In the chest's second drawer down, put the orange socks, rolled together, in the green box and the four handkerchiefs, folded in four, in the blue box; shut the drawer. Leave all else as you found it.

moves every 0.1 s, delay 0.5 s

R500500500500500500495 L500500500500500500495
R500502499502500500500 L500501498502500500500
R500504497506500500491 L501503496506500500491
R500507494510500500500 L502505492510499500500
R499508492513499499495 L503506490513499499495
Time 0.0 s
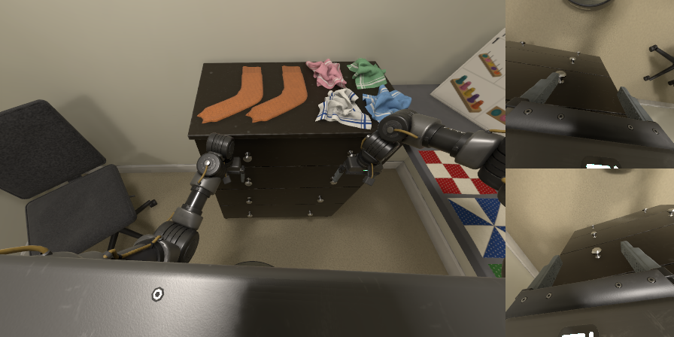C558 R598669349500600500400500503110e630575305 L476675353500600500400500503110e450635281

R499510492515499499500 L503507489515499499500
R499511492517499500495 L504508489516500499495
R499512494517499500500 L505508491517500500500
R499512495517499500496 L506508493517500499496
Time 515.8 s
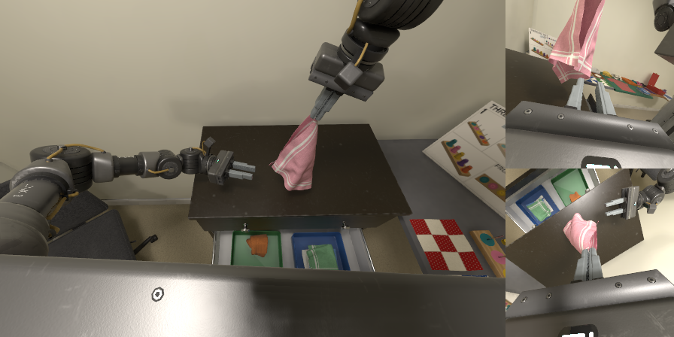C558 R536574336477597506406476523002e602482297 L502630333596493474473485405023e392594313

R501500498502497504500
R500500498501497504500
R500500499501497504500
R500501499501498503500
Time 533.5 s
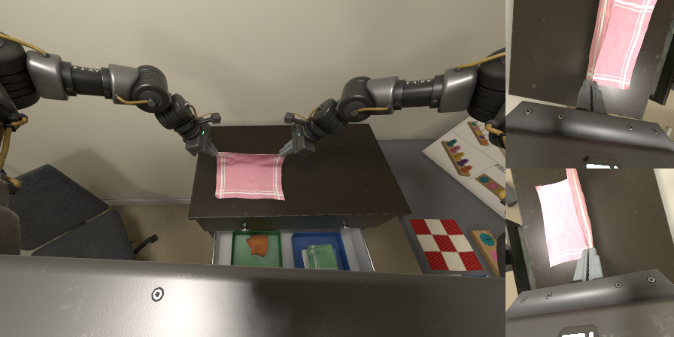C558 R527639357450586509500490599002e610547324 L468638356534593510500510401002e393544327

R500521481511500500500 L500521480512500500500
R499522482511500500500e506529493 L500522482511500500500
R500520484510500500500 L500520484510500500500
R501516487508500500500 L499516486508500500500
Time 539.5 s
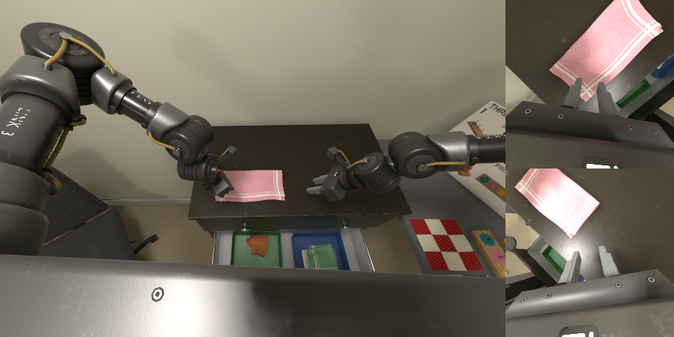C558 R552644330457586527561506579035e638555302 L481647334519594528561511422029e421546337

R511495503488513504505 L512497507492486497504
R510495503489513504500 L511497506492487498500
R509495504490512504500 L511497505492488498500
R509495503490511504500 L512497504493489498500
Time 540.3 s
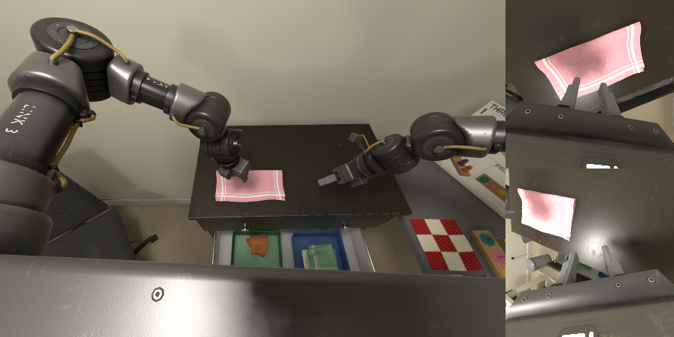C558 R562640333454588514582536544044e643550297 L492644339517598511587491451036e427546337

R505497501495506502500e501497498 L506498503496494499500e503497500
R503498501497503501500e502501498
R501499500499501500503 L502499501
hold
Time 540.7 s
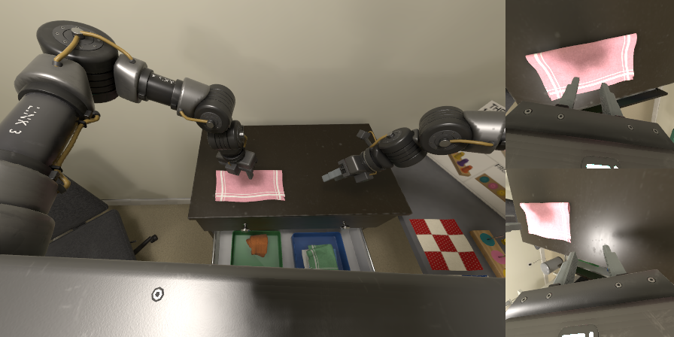C558 R565638334452587510585544528048e644549295 L495644340518598506592485465039e428547337

R499500500500500500500
R500500500
R500500500
hold
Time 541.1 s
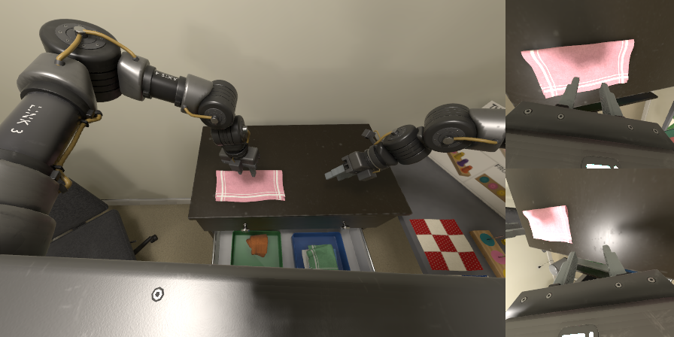C558 R566637334451587509586546521050e644548294 L497643341519598503594483470039e429546338

hold
L511503500500497502500
L522508500499493505503
L535512501499490508500
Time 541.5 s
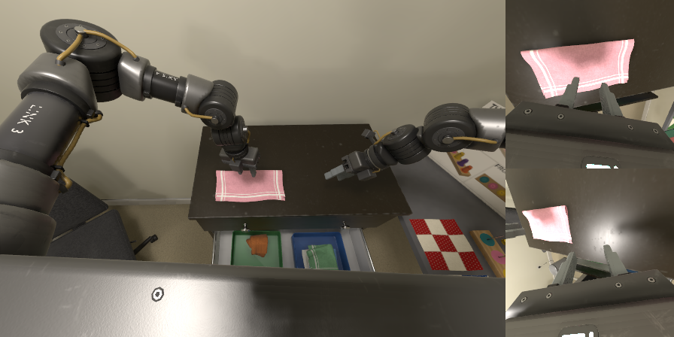C558 R567637334451587509586546521051e644548294 L497643341519598503594483470039e430546338

L541514502499488510500
L543516501499488510500
L541517500499488510500
L532516500499490508500
L523515500500492506500
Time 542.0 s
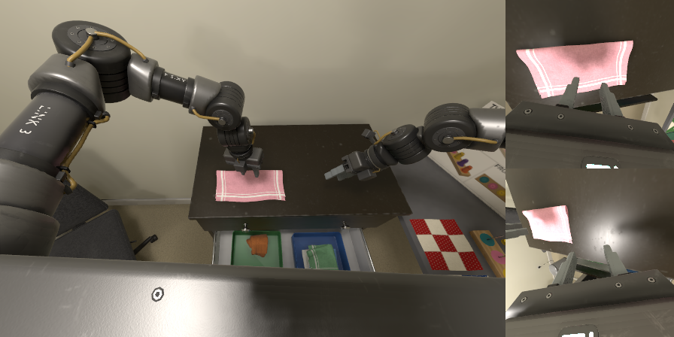C558 R567637334451587509586546521051e645548294 L505646342513599503597488478042e442548338

L514515501500495504500
L509516500499497503500
L506515500499498503500
L505515499
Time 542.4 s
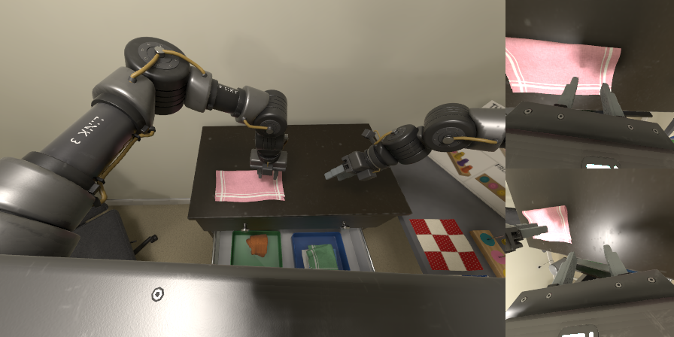C558 R566638334451587509586546521051e644548294 L520652342499600502600501493042e467554333

L504513500
L502511500500500501500
L501505500
hold
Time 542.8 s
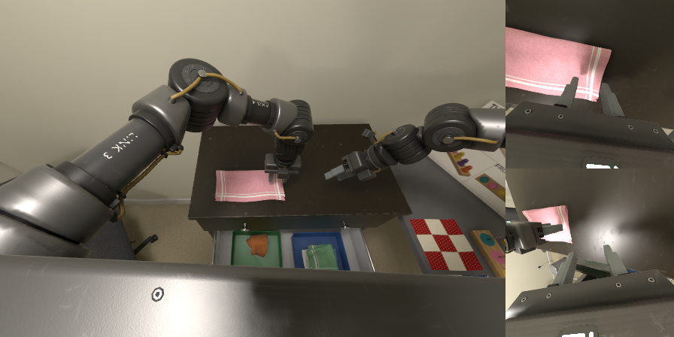C558 R566637334451587509586546521051e644548294 L524658342494600501600506499042e477560329

L500500500
hold
hold
L500501500
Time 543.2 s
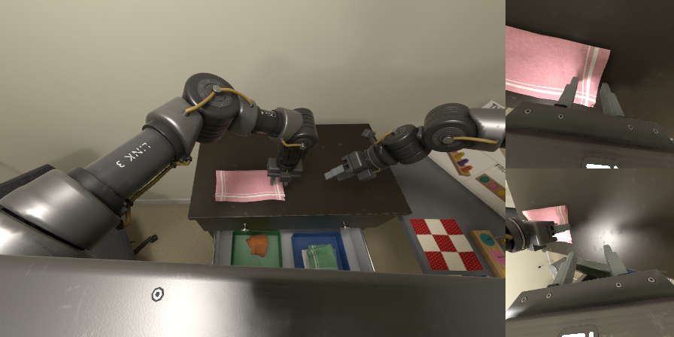C558 R566637334451587509586546521051e644548294 L526663342492600500600508499042e481563326

L500504500
L499506499
L499506499
L499504500
L500502500
L500502500
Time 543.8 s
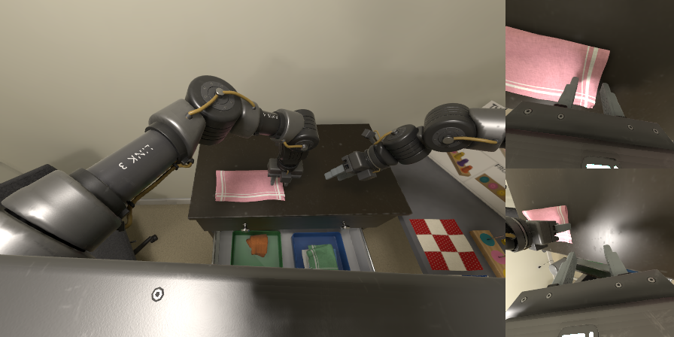C558 R566637334451587509586546521051e644548294 L526663342492600500600508499042e481564326

hold
L500501500500500500460
hold
hold
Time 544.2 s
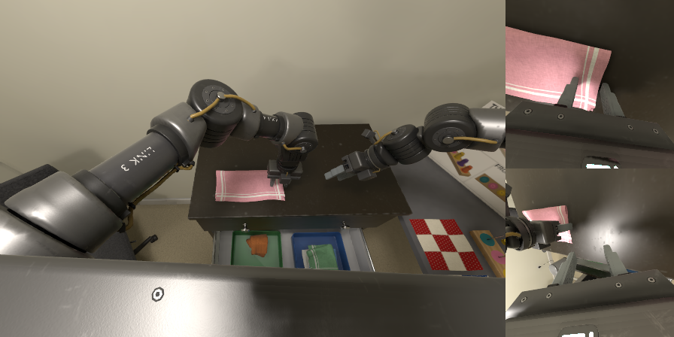C558 R567637334451587509586546521051e644548294 L526665342492600500600508499042e481565326

hold
hold
hold
hold
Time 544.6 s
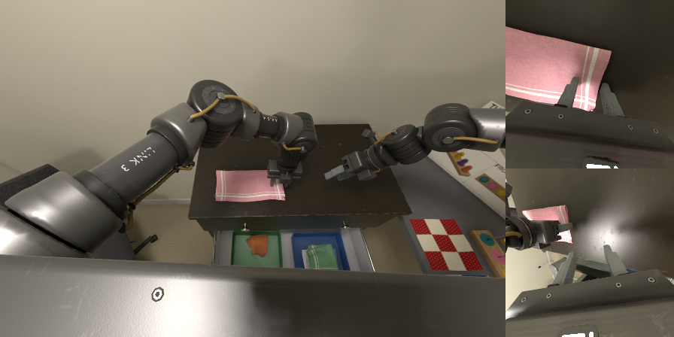C558 R567637334451587509586546521051e644548294 L526665342493600500600507499036e481565326

L499503501
hold
L499502500
hold
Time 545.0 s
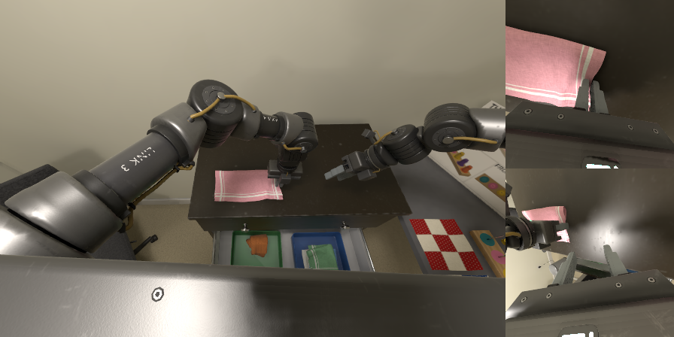C558 R566637334451587509586546521051e644548295 L526665342493600500600507499004e481564326

hold
hold
L498499501
L497497501
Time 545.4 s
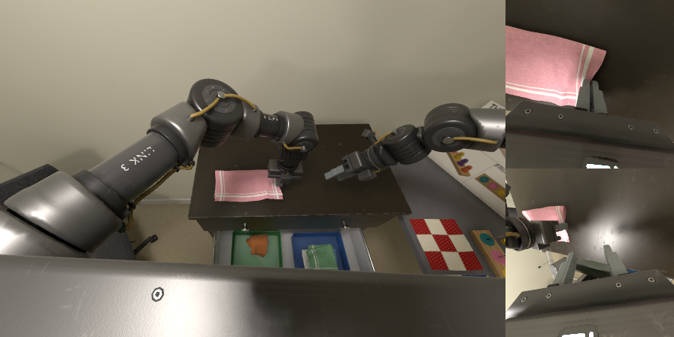C558 R566637334451587509586546521051e644548295 L526664342492600500600508499003e481564326

L496493501500499499500
L495490501
L494487501500499499500
L495487500
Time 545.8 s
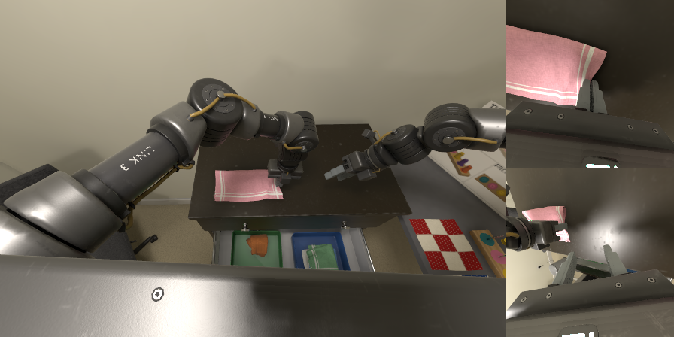C558 R567637334451587509586546521051e644548295 L526664342492600500600508499002e481564326

L496488500499500499500
L497491500
L498495500
hold
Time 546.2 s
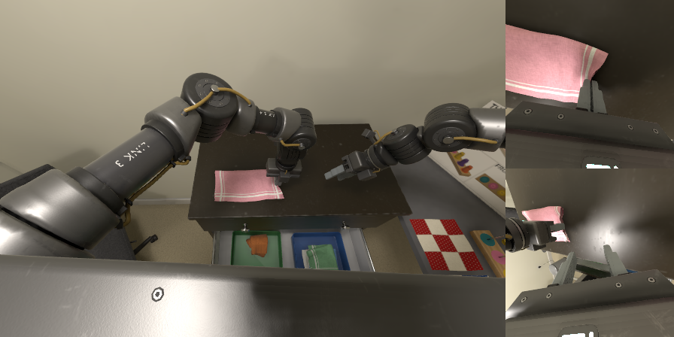C558 R566637334451587509586546521051e644548294 L524661342493600500600507500002e477561328

hold
L496496500500499498500
L492491500501499495500
L488485500501499492500
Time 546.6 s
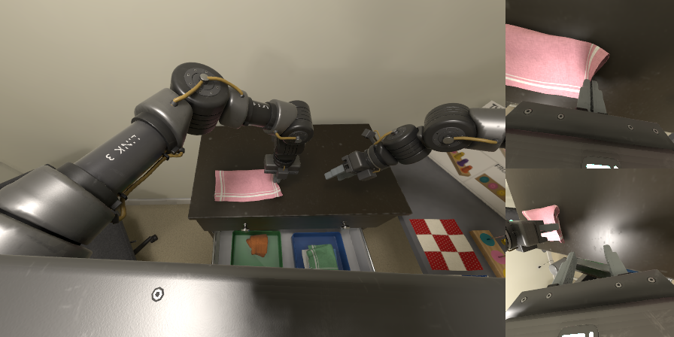C558 R567637334451587509586546521051e644548294 L523657342494600499600506500002e475559330

L486483499500499491500
L485481499499499490500
L484481499500499490500
L483482500500499489500
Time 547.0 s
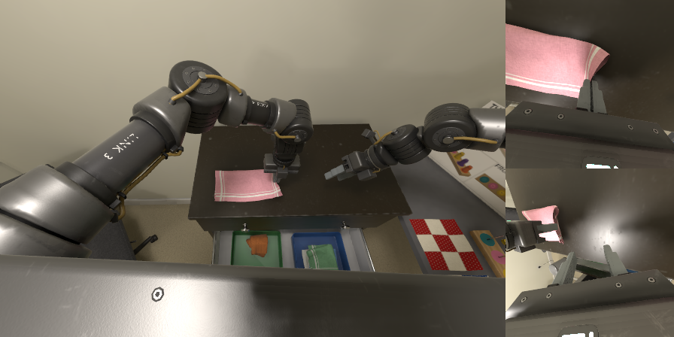C558 R566637334451587509586547521051e644548294 L522656342496600500600504501002e470557332

L482484499500499489500
L481485500500499488500
L479485500500499488500
L476486499500499488500
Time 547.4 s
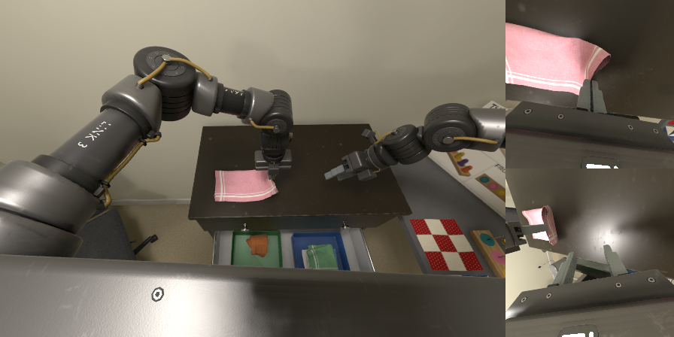C558 R567637334451587509586546521051e645548294 L517649342508600500600492502002e454554336

L475486499500499487500
L475488499500499487500
L474491500500498488500e445506487
L474496499500498489500e450508485
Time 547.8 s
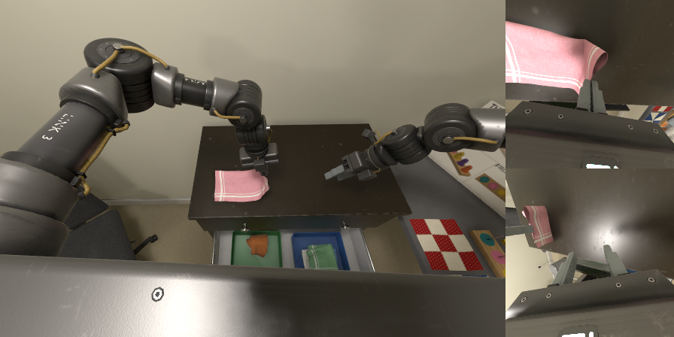C558 R566637334451587509586547521051e644548294 L508642342526597502597474504002e433553338

L474500500501498490500e452509483
L473504499501499491500
L474505500501499491500
L474509500500499492500
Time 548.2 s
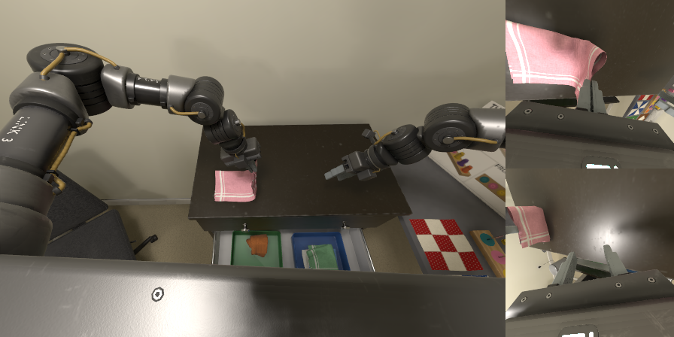C558 R567637334451587509586547521051e644548294 L500637342540592502592460505002e411554334

L475511499500498493500
L475514500500499495500
L477516500500499496500
L479520500500500497500
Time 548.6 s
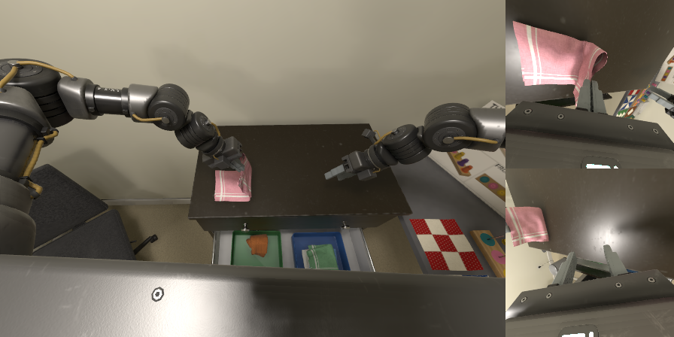C558 R567637334451587509586546521051e644548294 L488637342553585505584447506002e393559327

L481523500
L483523500501500498500
L485522499
L488519500
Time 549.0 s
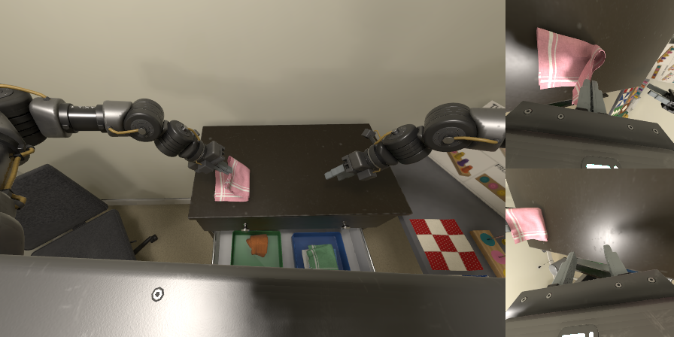C558 R567637334451587509586546521051e645548294 L479642341559581506580441507002e382564319

L492516500
L494514500
L495512500e500503499
L495511500
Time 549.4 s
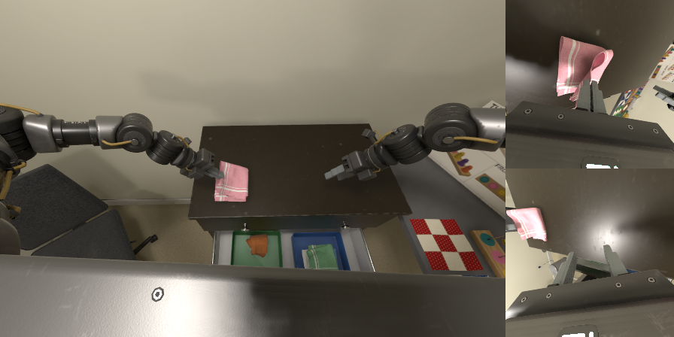C558 R567637334451587509586546521051e644548294 L472651341561579506578438507002e377570313

L496510500
L497509499
L498506500
L499503500
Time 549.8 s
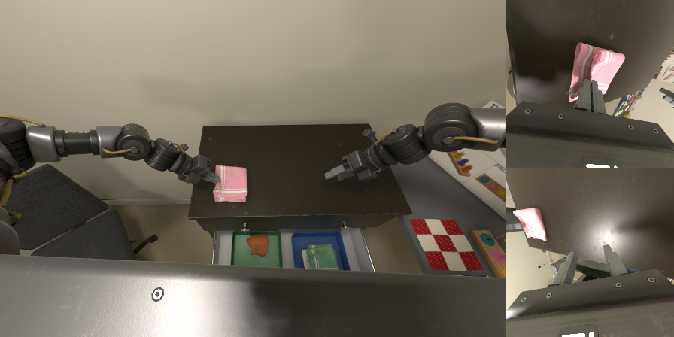C558 R567637334451587509586546521051e644548294 L469657341561579506578438507002e376573312

hold
hold
hold
L500500500500500500510
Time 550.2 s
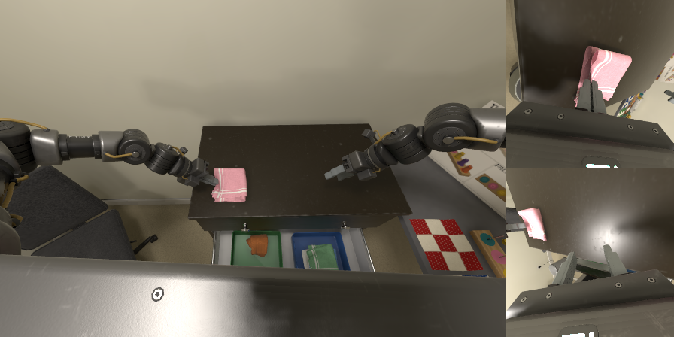C558 R567637334451587509586546521051e644548294 L467661341561579506578438507002e377574312

hold
hold
hold
hold
hold
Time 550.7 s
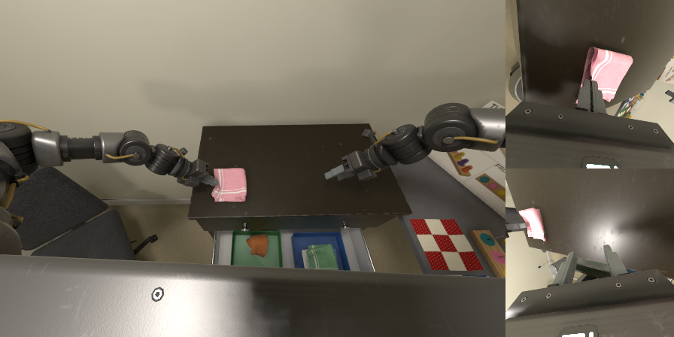C558 R567637334451587509586546521051e644548294 L467662341561579506578438507003e377574311

R497500500 L499499499
R495500500 L497498499
R493500500499500499500 L496497500
R492500501499501499500 L496496500
R490501502 L496495500
R489501502500501499500 L496495499
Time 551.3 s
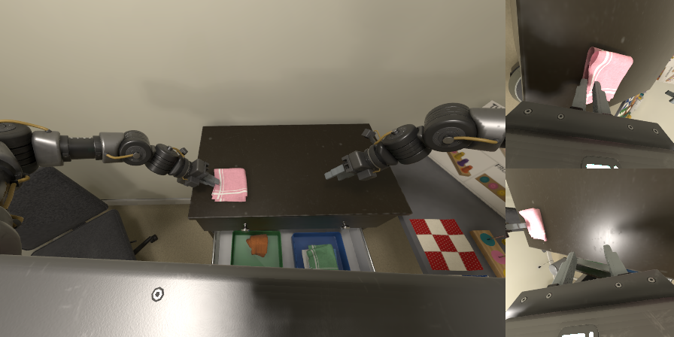C558 R567637334451587509586546521051e644548295 L467662341561579506578438507012e377574311

R488501501500501498500 L495495499
R486501501499501498500 L495495499
R485501502499501498500 L493494500
R484501502499501498500 L493494500
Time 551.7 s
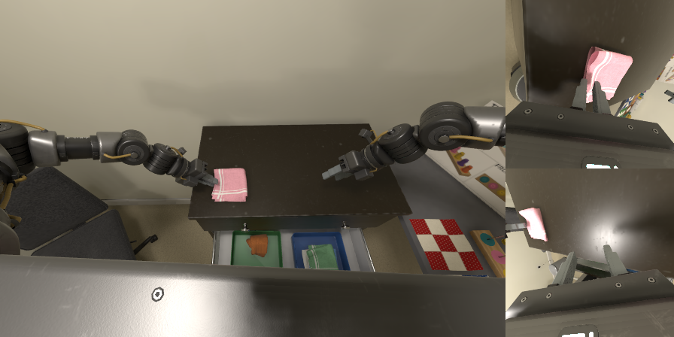C558 R564637335452587508587546519051e642548297 L465660341561579506578438507012e375573311

R483501502499501498500 L493493500
R482502501499502498500 L493493499500500500507
R477503502499502497500 L493492500500501500500
R471504503498501496500e471498527 L492491501500501500508
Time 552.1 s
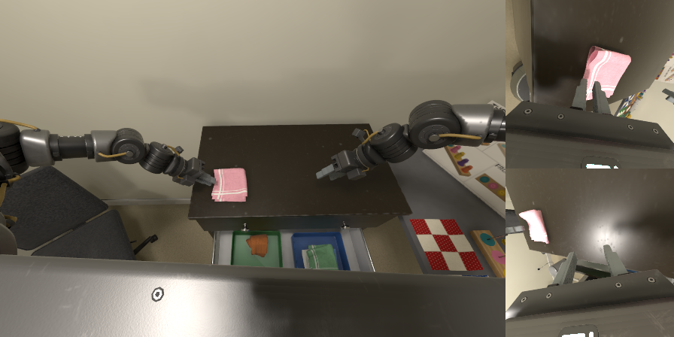C558 R559638335454588508588544518051e638548302 L463658341561579507578438507012e373572309

R462504505498501495500e460496533 L491490502500503500500
R456505506497502494500e449497536 L489489501499504500506
R448507506497502493500e441500537 L487488502499505500500
R445508507497502493500e432499535 L487486502500505500507
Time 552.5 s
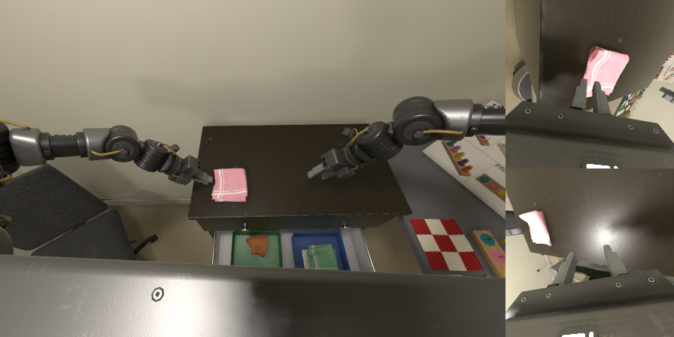C558 R552639336457590508590542516051e631549309 L461656341561579506578438507019e371570308

R443509506497503493500 L486485501500506500500
R444510506497503492500 L486484501500507500506
R447512504497503492500 L485485501500507500500
R450511504497502493500 L485483501500507500507
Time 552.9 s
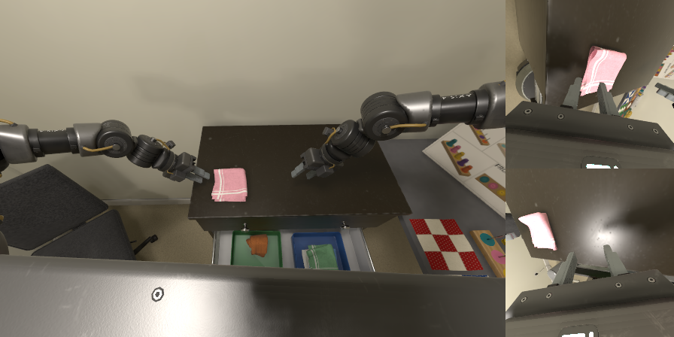C558 R536641338464593505593536512051e612548323 L457651341562579504579438504031e369566307

R457511504497502493500 L483483501499507500500
R464512503498502494500 L482483500499506500504
R472516501499501494500 L479482498500506500500
R477520500500500494500 L477481495500507500505
